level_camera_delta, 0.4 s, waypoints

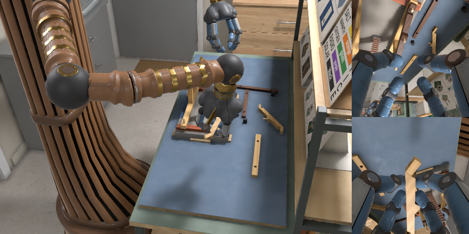R 85 823 1014, -9 94 32, -29 -33 90, 23, tips 0 -22 178, 21 2 178, 2 21 178, -20 -1 178. L 163 772 1456, 16 89 -42, 58 25 77, 42, tips 0 31 179, 30 0 179, 0 -31 179, -31 0 179. Base. Camera 1052, -3 61 79, 100 5 0

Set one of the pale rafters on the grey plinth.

R500430559511546525485t500504498i495495497m494494497r506506497 L500480422489547463499t500500500i500500500m500500500r500500500
